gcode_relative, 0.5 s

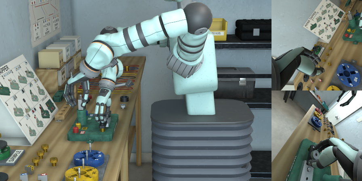R 360 145 65, 1 -2 -100, 38 93 -1, 32, tips 13 17 105, 20 62 106, 4 62 106. L 397 451 217, 0 0 -100, -94 34 0, 19, tips 13 -23 105, 20 -55 105, 5 -55 105. Base. Camera 134 1800 617, 6 -96 -26, -100 -6 -1

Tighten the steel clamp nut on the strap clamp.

T1 G91 G1 X1.5 Y0.7 Z1.0 A0.1 B0.2 C50.2 S33.6
T1 M100 (middle) 1.0 -0.2 -0.9
T2 G91 G1 X0.3 Y0.0 Z-0.1 A0.0 B0.0 C0.0 S19.3
